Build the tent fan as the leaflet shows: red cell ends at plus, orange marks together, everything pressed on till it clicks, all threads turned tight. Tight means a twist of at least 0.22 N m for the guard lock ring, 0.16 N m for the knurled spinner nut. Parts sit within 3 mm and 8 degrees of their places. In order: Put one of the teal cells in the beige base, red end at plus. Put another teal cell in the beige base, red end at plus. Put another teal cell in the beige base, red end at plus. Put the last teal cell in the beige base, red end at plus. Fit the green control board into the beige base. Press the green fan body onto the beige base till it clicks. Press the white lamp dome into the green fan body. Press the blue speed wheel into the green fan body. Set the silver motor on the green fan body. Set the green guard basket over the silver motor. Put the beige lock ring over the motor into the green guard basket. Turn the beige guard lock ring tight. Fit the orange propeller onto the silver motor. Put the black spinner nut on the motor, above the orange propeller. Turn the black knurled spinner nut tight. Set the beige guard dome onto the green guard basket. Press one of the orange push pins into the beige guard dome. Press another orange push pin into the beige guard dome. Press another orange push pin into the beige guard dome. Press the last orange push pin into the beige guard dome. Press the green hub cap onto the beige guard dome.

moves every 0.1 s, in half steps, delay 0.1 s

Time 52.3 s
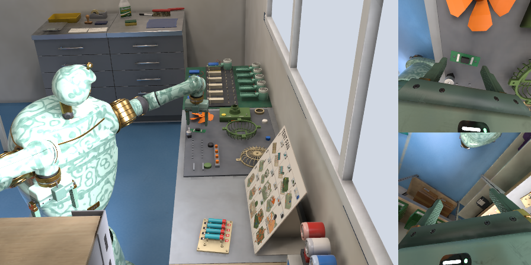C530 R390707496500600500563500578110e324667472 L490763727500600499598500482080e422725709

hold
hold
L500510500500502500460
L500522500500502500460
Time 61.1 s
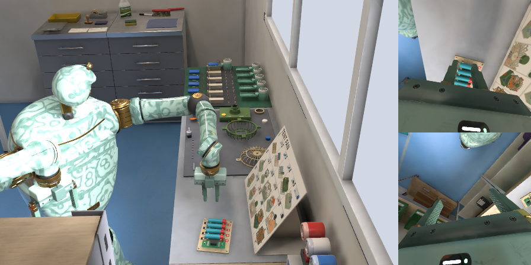C530 R390707496500600500563500578110e324667472 L502750568500600499599500489032e494689637

L496488616502496501500
L498490616502496501500
L498490615
L498490616501498503500
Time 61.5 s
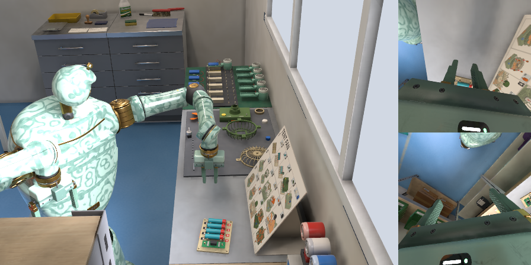C530 R390707496500600500563500578110e324667472 L502748593500600499600500492032e490689662

L498490616501496503500
L498492615502496501500
L498492615502496501500
L498492615502496501500
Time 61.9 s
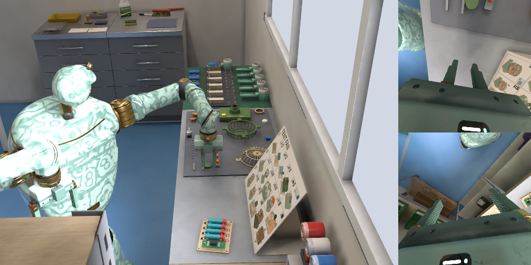C530 R390707496500600500563500578110e324667472 L502746617499600499600501495032e479693683

L499494613
L499494606502498501500
L498494587502496501500e442522545
L498496562e460518529
